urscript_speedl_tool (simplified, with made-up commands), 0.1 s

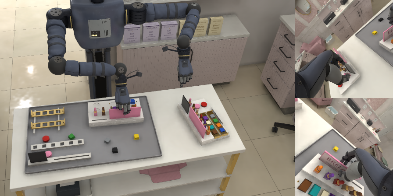R -53 1363 1261, -3 100 -2, 23 -1 -97, 24, tips 15 27 125, 24 66 125, 7 66 125, -10 41 62, -22 40 56. L 243 1270 1393, 0 100 -1, -12 1 99, 21, tips 15 -22 124, 15 -72 125, 6 -44 74, -10 -40 66, -21 -39 60. Base. Camera 1468, 3 71 70, 100 -5 0

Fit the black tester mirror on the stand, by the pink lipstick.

right: speedl(in_tool([0.000, 0.000, 0.000, 0.00, 0.00, 0.00]), a=5)
right: rq_move(190)
right: set_thumb([0.000, 0.000, 0.000])
right: set_index([0.000, 0.000, 0.000])
right: set_middle([0.000, 0.000, 0.000])
right: set_ring([0.000, 0.000, 0.000])
right: set_little([0.009, 0.000, 0.012])
left: speedl(in_tool([0.000, 0.000, 0.000, 0.00, 0.00, 0.00]), a=5)
left: rq_move(199)
left: set_thumb([0.000, 0.000, 0.000])
left: set_index([0.000, 0.000, 0.000])
left: set_middle([0.000, 0.000, 0.000])
left: set_ring([0.000, 0.000, 0.000])
left: set_little([0.000, 0.000, 0.000])
set_base([0.000, 0.000, 0.00])
